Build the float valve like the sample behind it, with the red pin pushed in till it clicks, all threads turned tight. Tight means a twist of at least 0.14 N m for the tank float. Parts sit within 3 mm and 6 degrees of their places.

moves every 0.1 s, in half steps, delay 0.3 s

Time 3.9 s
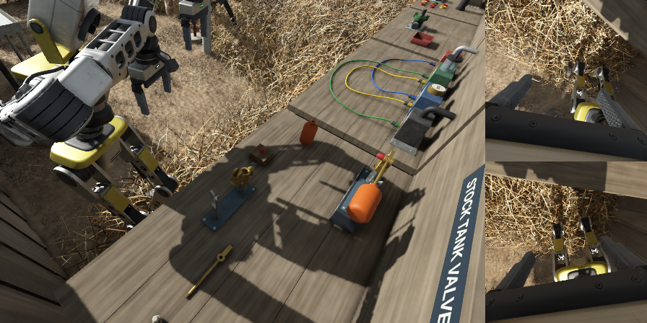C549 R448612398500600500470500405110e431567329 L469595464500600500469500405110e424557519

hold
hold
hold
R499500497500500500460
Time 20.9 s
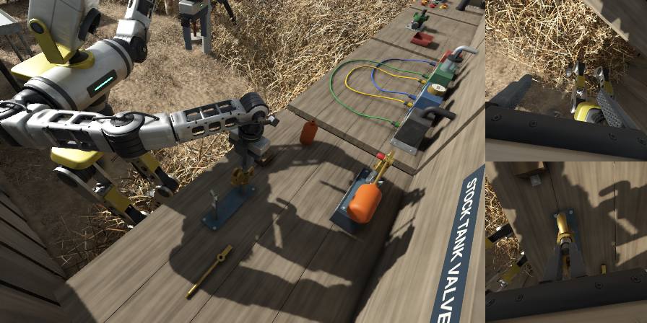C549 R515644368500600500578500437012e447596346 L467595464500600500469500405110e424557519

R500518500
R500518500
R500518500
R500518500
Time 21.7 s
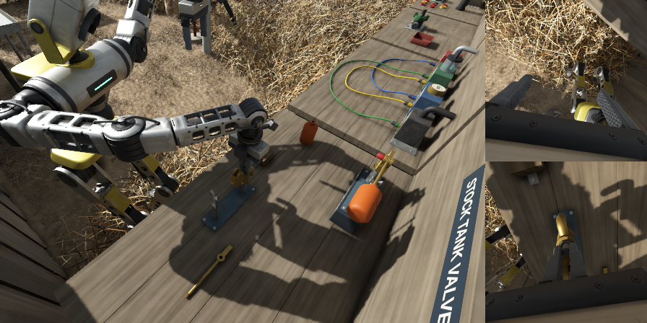C549 R515648368500600500578500437012e447598345 L468595464500600500469500405110e424557519

R500502500
hold
hold
R500500500500500500515
hold
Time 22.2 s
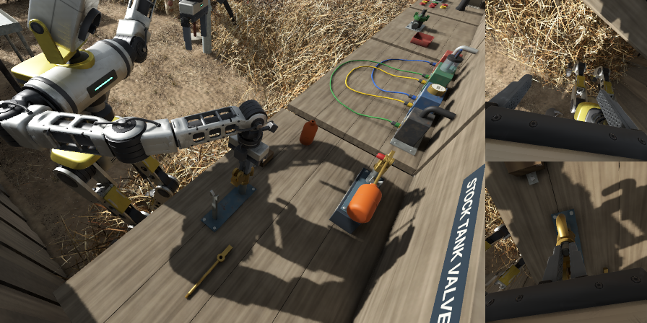C549 R515649368500600500578500437012e447599344 L468595464500600500469500405110e424557519

hold
hold
R500494500
R500482500
R499464497
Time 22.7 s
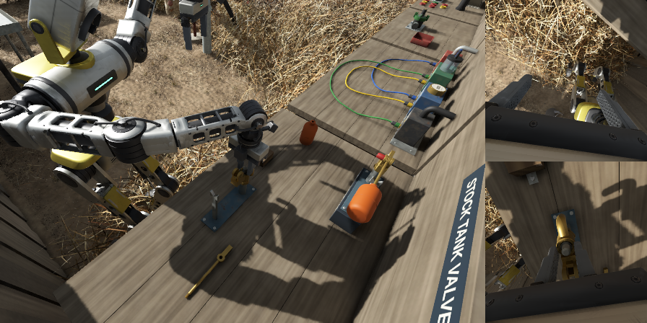C549 R515649368500600500578500437027e447599344 L468595464500600500469500405110e424557519

R497448490
R491442469500500500507
R480450441e483468449
R473460421
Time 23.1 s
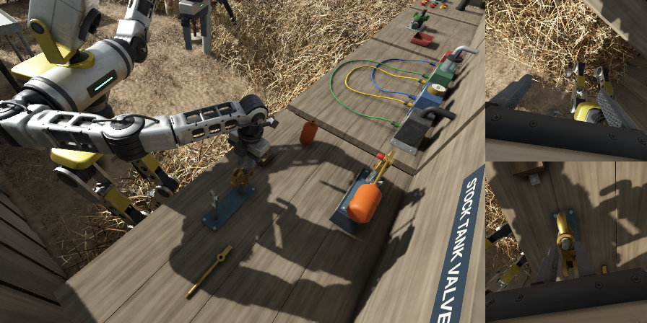C549 R515642367500600500578500437027e446595345 L468595464500600500469500405110e424557519

R469466409
R467478408
R468492410
R471508414
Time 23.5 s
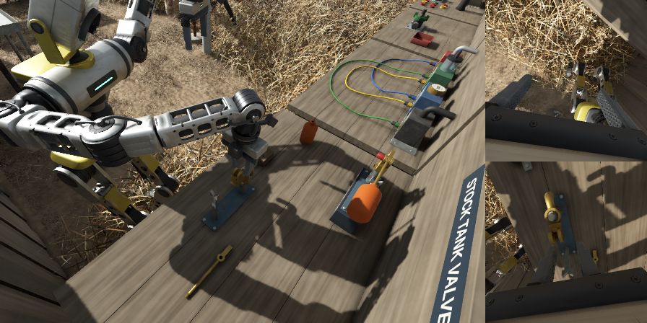C549 R509632350500600500578500437034e441590330 L468595464500600500469500405110e424557519

R473524419e467508447
R474542423
R474556428
R477570431
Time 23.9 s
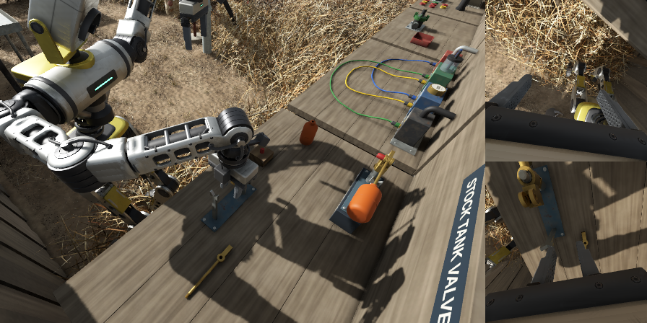C549 R503634331500600500578500437034e433591316 L468595464500600500469500405110e424557519

R478578434
R478582434
R478582436e474534473
R479582438e478530479
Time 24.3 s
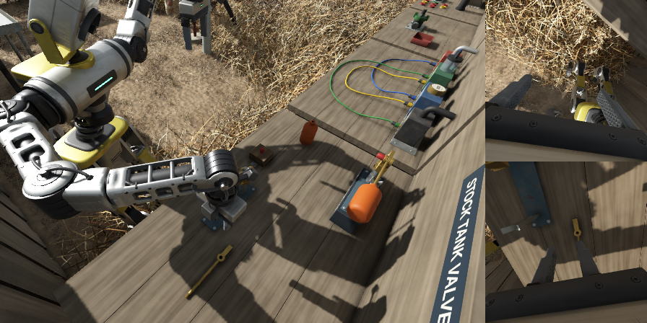C549 R498648315500600500578500437034e426599306 L468595464500600500469500405110e424557519

R481580443
R485568460
R495550481
R500532496
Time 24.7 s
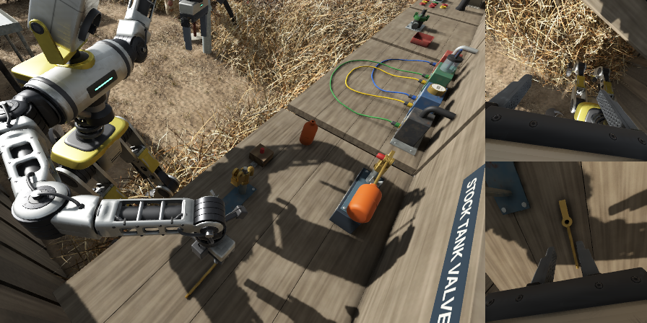C549 R493667302500600500578500437034e421606302 L468595464500600500469500405110e424557519

hold
R500502500
hold
hold
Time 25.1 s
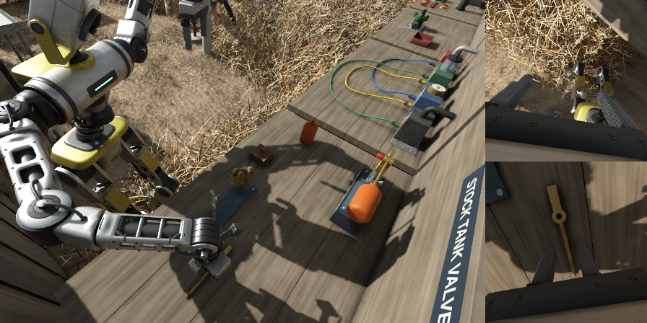C549 R492675299500600500578500437034e421610301 L468595464500600500469500405110e424557519

R500502500
R500508500
R498516499
R498522499
R500524500
R500524500
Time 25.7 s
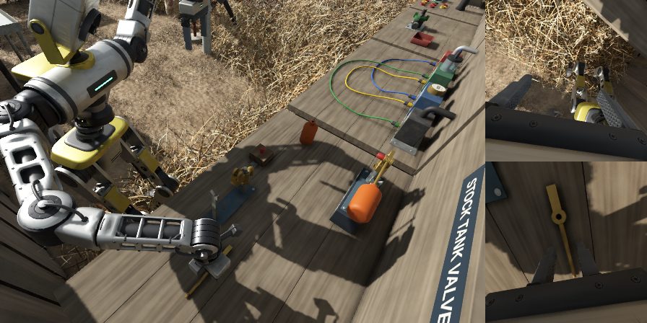C549 R492676299500600500578500437034e421611301 L468595464500600500469500405110e424557519

R500518500
R500510500
hold
R500502500
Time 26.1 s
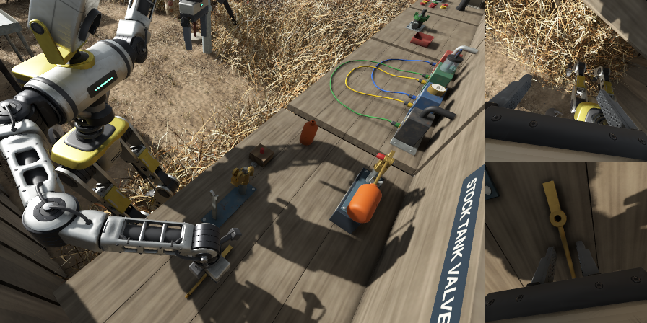C549 R492681299500600500578500437034e421613302 L468595464500600500469500405110e424557519

R500502500499502502466
hold
R500500500500500500500
hold
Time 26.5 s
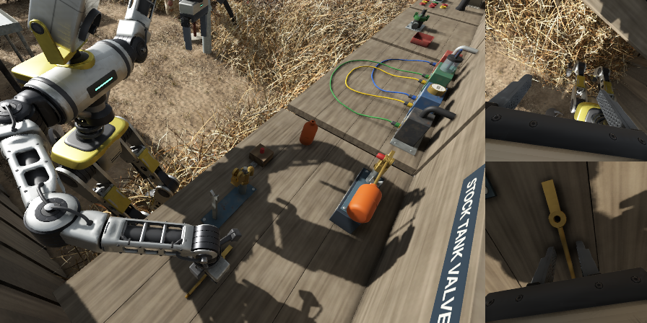C549 R492682299500600500577500437020e421614302 L468595464500600500469500405110e424557519

hold
hold
R500490500 L503508497496502499500
R500476500 L507516494491502496500
R501458503 L512530492481504495500
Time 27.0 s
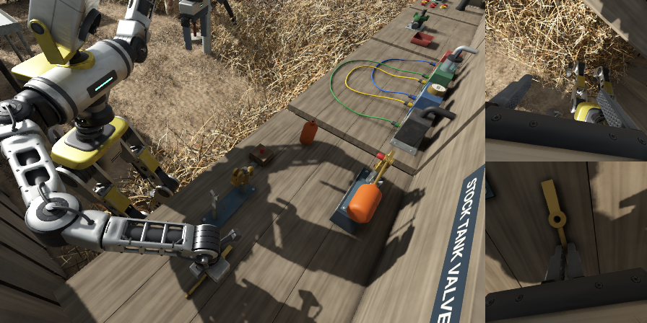C549 R492682299499600500577500437007e421614302 L468595464500600500469500405110e424557519

R500442504497500497500e489468489 L518542488473508492500
R503428508491500490500e477460482 L519550484469508490500
R506422513487500484500e474462479 L519552484469508490500
R508418518483500476500e472462478 L519552484468508490500
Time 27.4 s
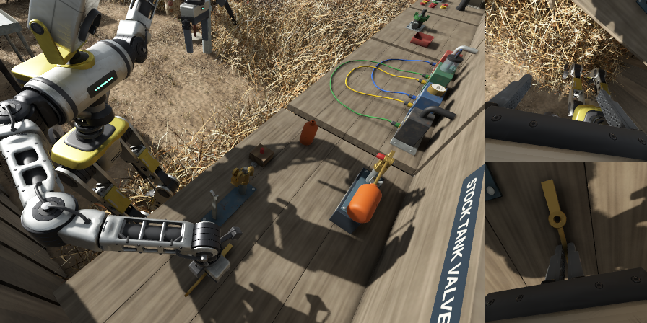C549 R492675299500600499577500437007e420610301 L470600463503599489466491406110e426565525

R509418521479500472500e467460481 L519550484468508490500
R508430518480500475500 L515542484474508490500
R507444516484500481500 L512532485479508492500e548640499
R506446513487500484500 L512528485481506493500
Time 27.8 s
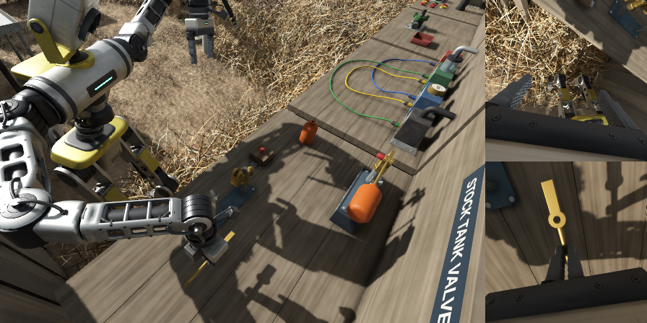C549 R494658303515598488576481438007e413601296 L474612459509593465459472413110e431589534

R507438516484500481500 L514536486479506494500
R507426520478500474500 L516542487475508492500
R509418527477500470500 L513534490477506493500
R509424531477500472500 L508524495484502496500
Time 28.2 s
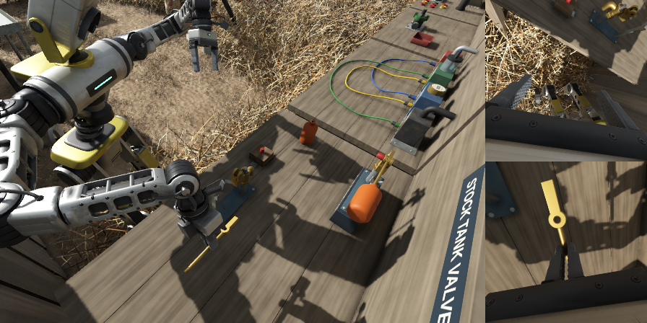C549 R495645306529592475571462442007e410595295 L477619456513585449452460422110e440621531

R510436540477500472500 L503512497493500497500
R511446549475500471500 L501504498
R510456557475500471500
R509468566477500472500
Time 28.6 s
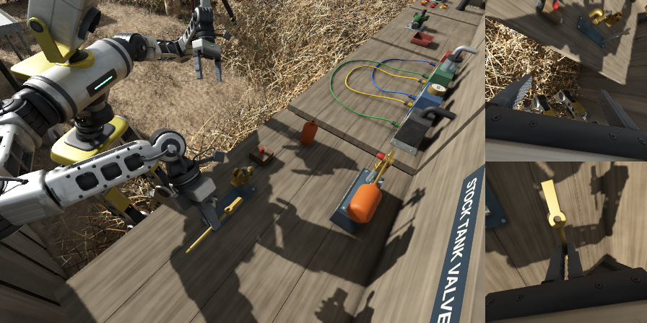C549 R497628312549578460560437451007e410590296 L480626454514576437448451430110e438637525

R510480573477500472500
R510488579477500472500
R510494579475500471500e560496555
R509500576476500469500e560498562
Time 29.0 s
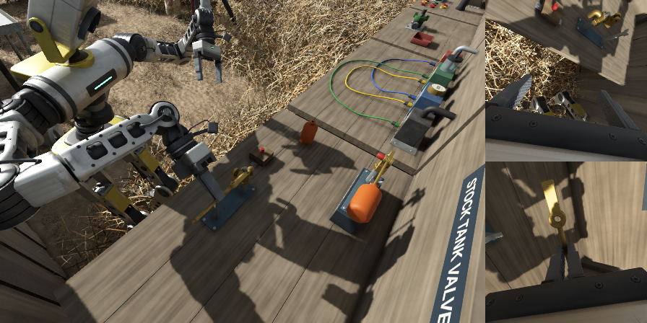C549 R499619326564556447543417464007e418587302 L480626454515576437448452430110e438637525

R508514563477500470500
R507534548477502472500
R506550530478502474500
R502562518479500477500
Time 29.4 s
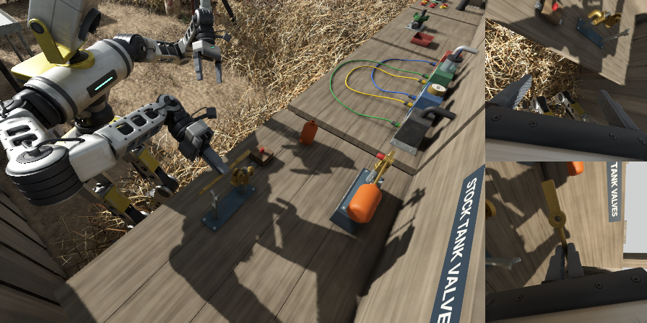C549 R501618343574529439522404481007e431588315 L480626454515576437448452430110e438637526

R499558508486498482500
R500548504493498491500
R501534503497500497500e509518514
R500522500
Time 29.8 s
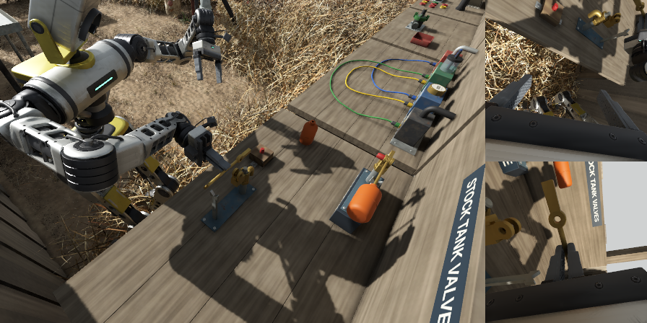C549 R502630349577504436503400497007e439598323 L480626454515576437448452430110e438637526

R498510499
hold
R500500500
hold
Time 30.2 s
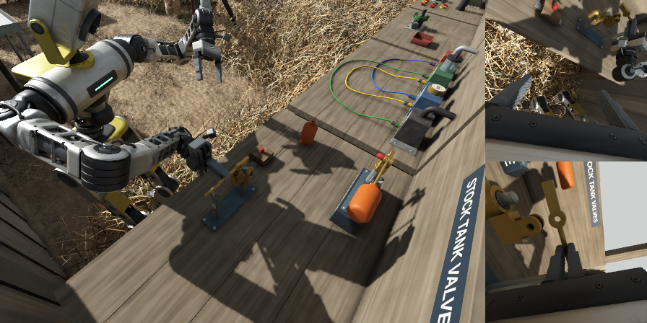C549 R502637350577500436500400499007e440601325 L480626454515576437448452430110e438637526

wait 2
R501500503498500499500
R501504503
R502508501
R500510500
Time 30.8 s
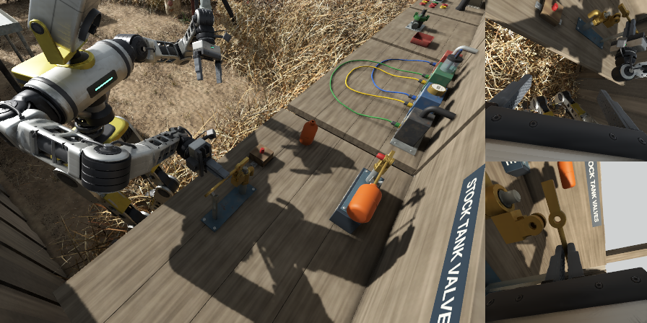C549 R502637350577500436500400500007e440601325 L480626454515576437448452430110e438637526

R500510500
R500508500
R500508500
R500510500
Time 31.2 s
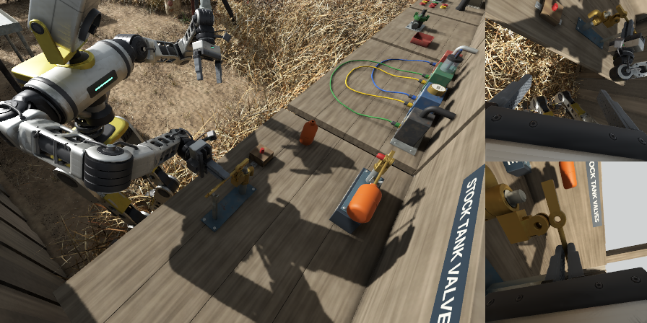C549 R502639350577500436500400500007e441602326 L480626454515576437448452430110e438637526

R500510500
R500510500
R500510500
R500510500
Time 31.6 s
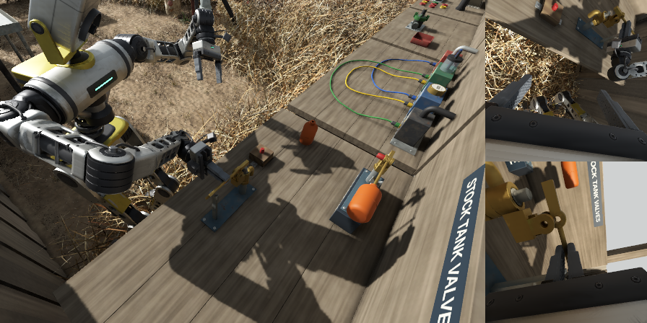C549 R502641350577500436500400500007e441604326 L480626454515576437448452430110e438637526

R500508500
R500508500
R500510500
R500508500
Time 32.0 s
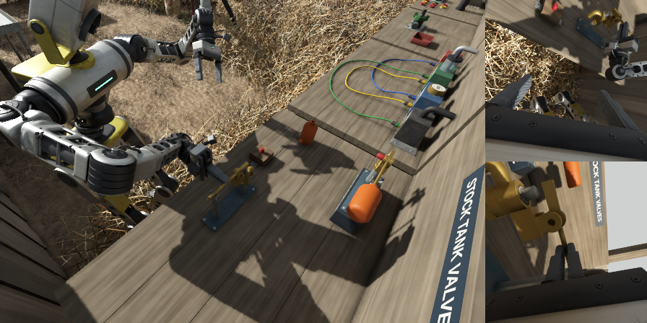C549 R502643350577500436500400500007e441605327 L480626454515576437448452430110e438637526

hold
hold
R500502500500500500517
hold
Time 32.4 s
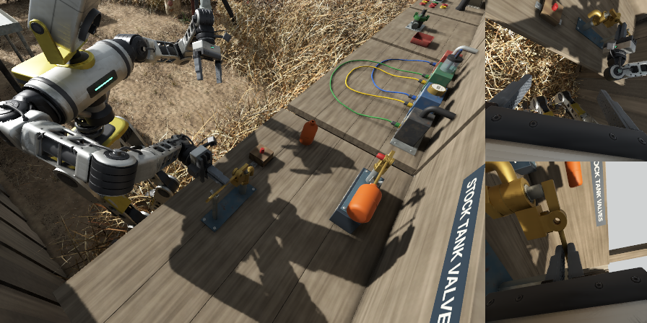C549 R502645350577500436500400500007e441606327 L480626454515576437448452430110e438637526

hold
hold
R495498502 L503502497502500501460
R483500515e511484517 L513508490504500501460
R475498520502500501500e516450541 L522512483507498503460e509458514
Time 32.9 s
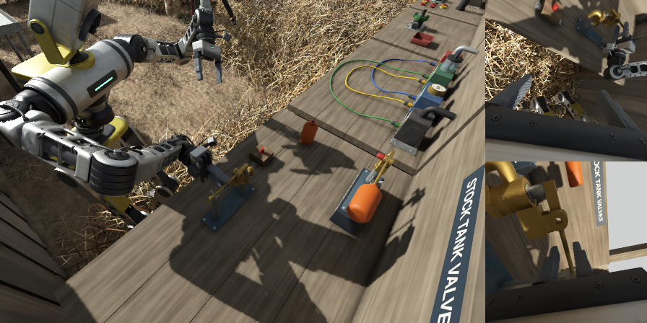C549 R502645350577500436500400500024e441607327 L480626454515576437448452430110e438637526

R473488515504500506500e508448524 L532520474511496504472e519438516
R473482504507500509500e496466494 L540524468513494505500e540456496
R476478495512502513500 L547528462515492506500e560488467
R479468488518502520500 L553534456519492507500e580512439
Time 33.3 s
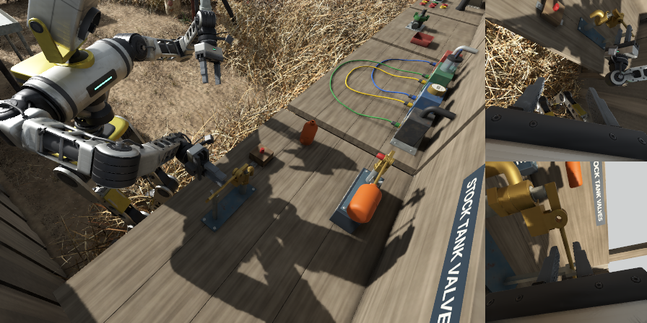C549 R497644353577502436502400499024e443599332 L484629450514580441450454427042e441628528

R480458479520500525500 L559536452521492508500
R478454474521500528500 L562538445523492507500
R476454474523500528500 L565542442525492508500e573494417
R476460474523500528500 L569544443526490510500e564476422
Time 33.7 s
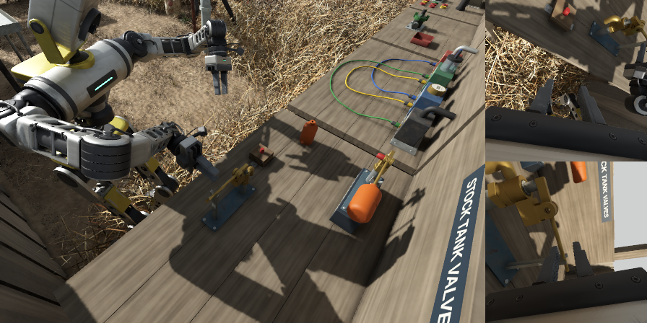C549 R493638352575518437513402488024e438591323 L495635442512587452456461419042e457629516

R474468473523500528500 L568542445525490508500e556472423
R470480471525500529500 L569542443525490508500e552474409
R468494471526500527500 L569542443524490509500e545478400
R467510468524500526500 L569542443524490509500e538468397
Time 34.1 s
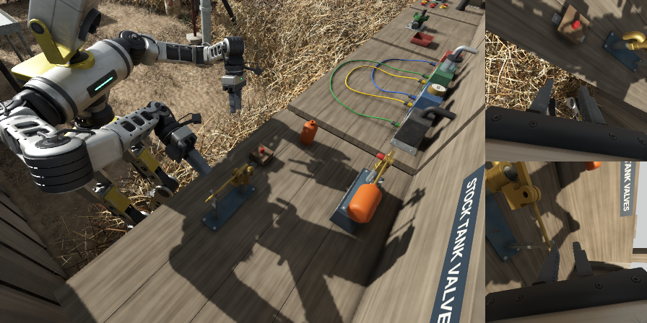C549 R487629346569544442534410472024e426583310 L509644430508595470464474410042e472626498

R464522467523500528500 L568542445523490507500e530466389
R464532467523500528500 L560544450521490506500
R465538467522500526500 L547546460517492506500
R473532475516500519500 L528542477509496504500
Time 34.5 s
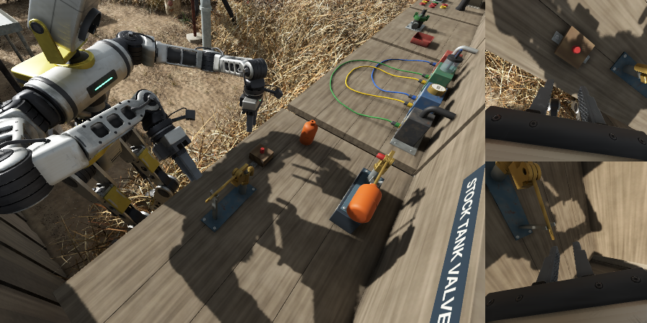C549 R480628339557568453552427456024e414584300 L525653418503599489472490404042e481619474

R482520485510502513500 L510536491
R491508495 L501524498
R498502499501500503500
hold
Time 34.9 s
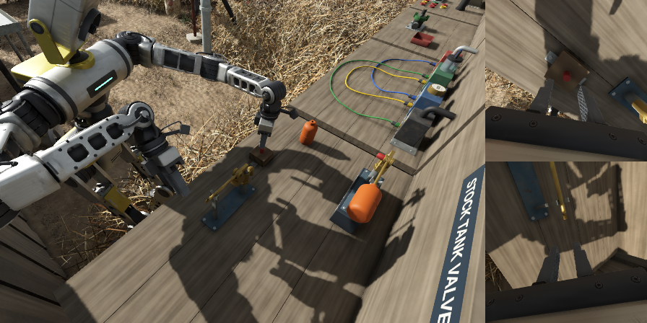C549 R473636332543583465564445446024e406588294 L534663411499600500477500403042e482617459

hold
L500506500
L500510500
L501518503
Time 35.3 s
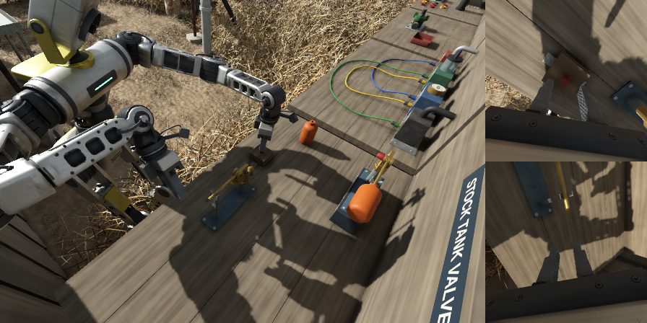C549 R473636332542584465564446446024e406588294 L534664410499600500477499403042e482618459

L501524503
L500528500
L500528500501498498500
L500520500
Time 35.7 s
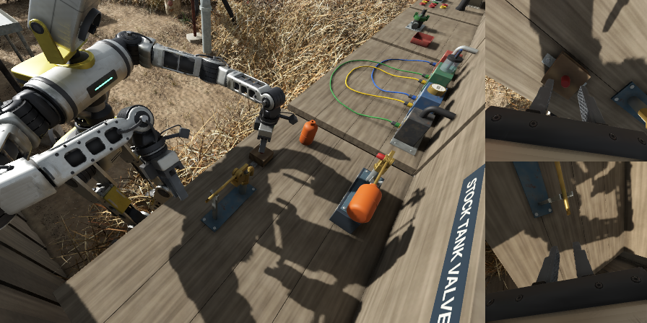C549 R473636332542584465564446446024e406588294 L534667411499600499477499403042e481619460

L500512500
L500506500
hold
L500500500500500500460
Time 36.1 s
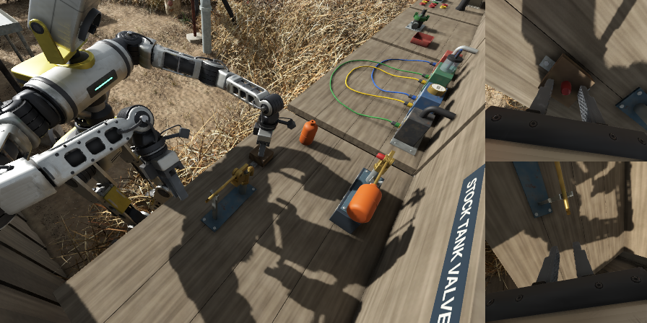C549 R473636332542584465564446446024e406588294 L534672411500600500478500403042e481621460

L500498500500500500460
L500498500500500500460
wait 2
L500500500500500500460
hold
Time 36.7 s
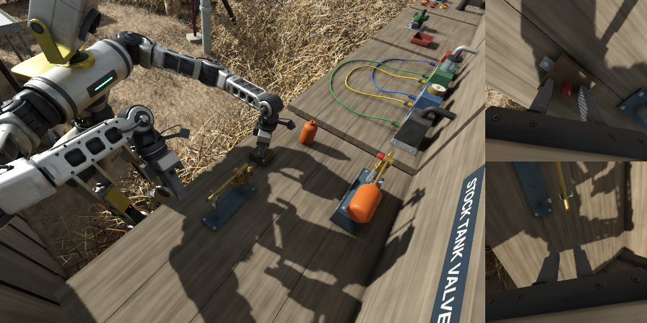C549 R473636332542584465564446446024e406588294 L534672411500600500478500403042e481621460

hold
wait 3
Le505480504
Le508466507
Le505468508
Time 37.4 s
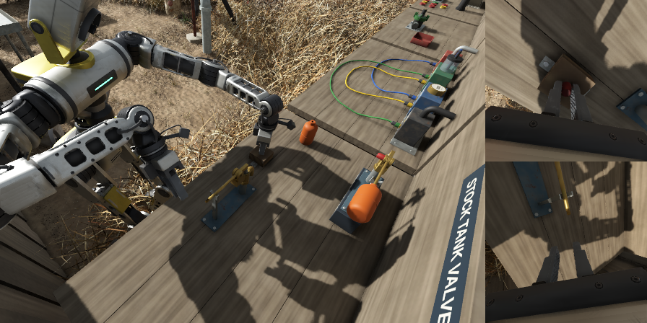C549 R473636332542584465564446446024e406588294 L534672411500600500478500403016e481621460

Le504468506
Le503466503
Le502464501
Le501462498
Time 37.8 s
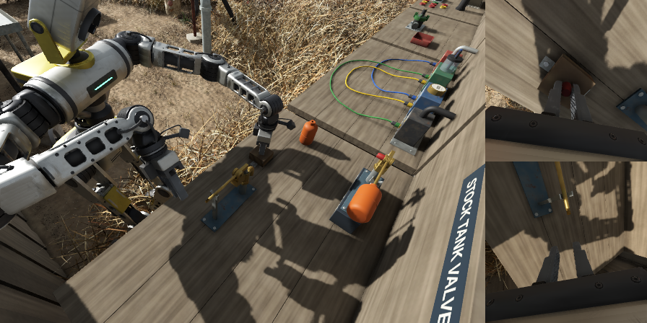C549 R473636332542584465564446446024e406588294 L534672411500600500477500403016e482614461

Le503464493
Le500470489
Le498472489
Le496460488
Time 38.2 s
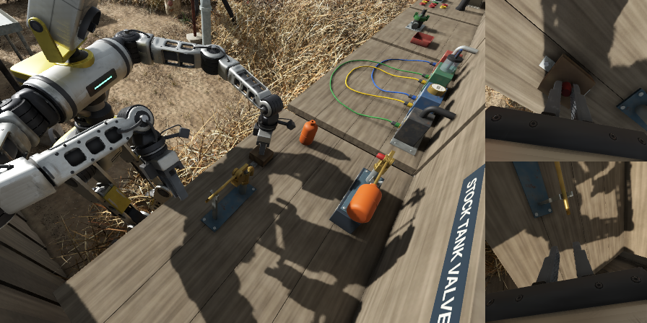C549 R473636332542584465564446446024e406588294 L534672411500600500478500403016e483606460

L502500501e498468484
Le496472483
Le495470481
Le494474483
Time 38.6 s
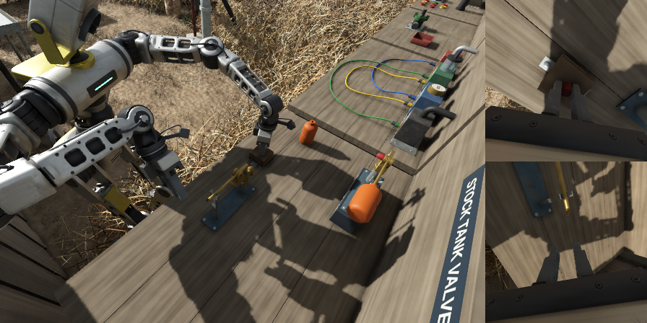C549 R473636332542584465564446446024e406588294 L534672411500600500478500403016e482599458

hold
hold
hold
L500490500
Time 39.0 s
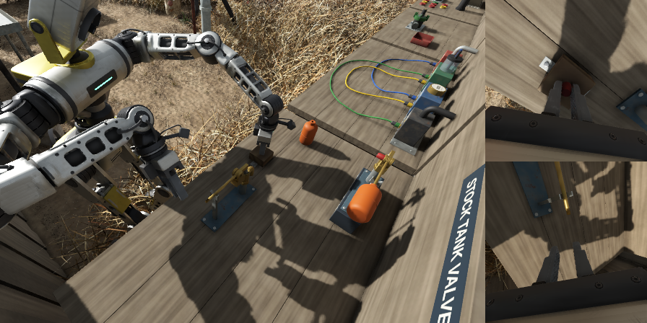C549 R473636332542584465564446446024e406588294 L534672411500600500478500403016e481594454

L500478500
L500460500e499488513
L498448499e500492522
L496444499497496501500e500488522
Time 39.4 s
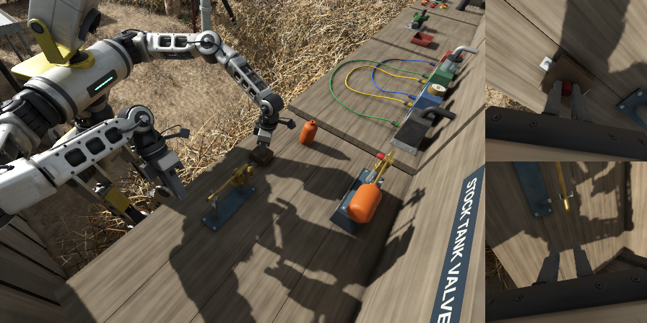C549 R473636332542584465564446446024e406588294 L534670411500600500478500403016e481593455

L493452495492492503500e500490522
L487464489486484508500
L481476482480478512500
L478480479476476512500
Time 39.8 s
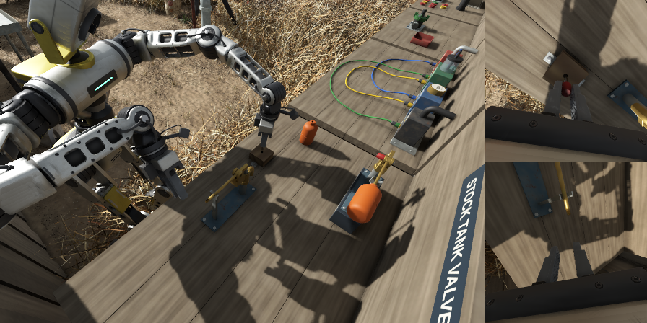C549 R473636332542584465564446446024e406588294 L533659410499600497480497402016e481591460

L476482478474474511500
L478482479476474512500
L478484479476474512500
L478482479476474512500
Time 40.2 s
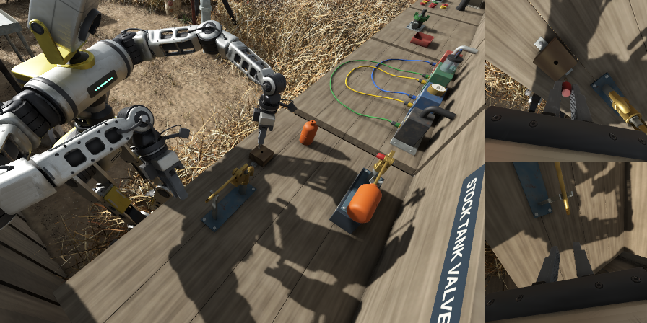C549 R473636332542584465564446446024e406588294 L528654406493598479500479402016e481590467

L480482479476474512500
L481482478474474511500
L480482479476474512500
L480480479476474512500
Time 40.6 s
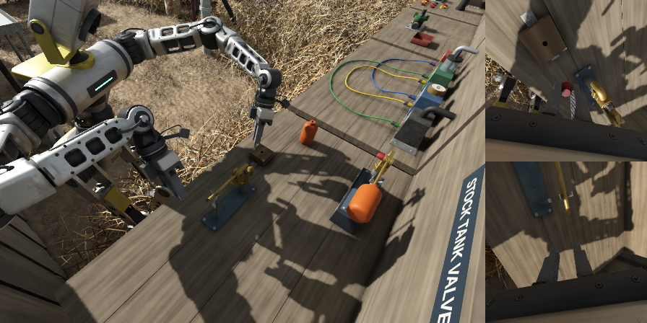C549 R473636332542584465564446446024e406588294 L524650401490591460522463410016e480590475

L482480480476474512500
L482480480476474512500
L482480480474474511500
L482480480474474511500
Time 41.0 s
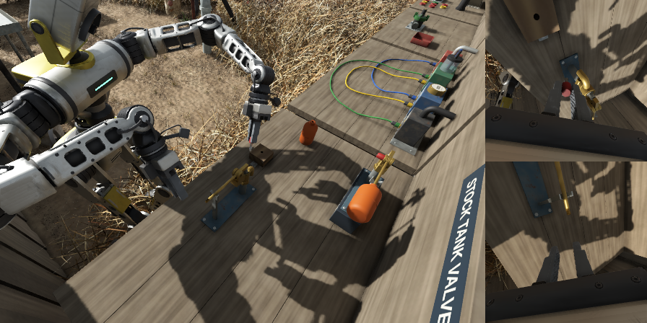C549 R473636332542584465564446446024e406588294 L519645396493581442543450425016e479591484

L481480482476476512500e491502529
L482482480476476512500e490498526
L484484481476474512500
L483486483476474512500
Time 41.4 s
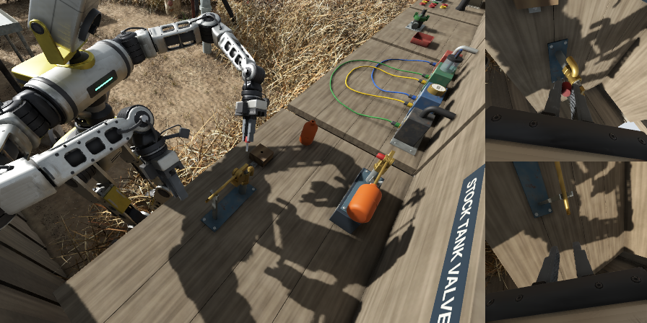C549 R473636332542584465564446446024e406588294 L515641392499568427561442446016e477592491

L483488483476474512500
L483492483476474512500
L483498483476474512500
L483502483477474510500
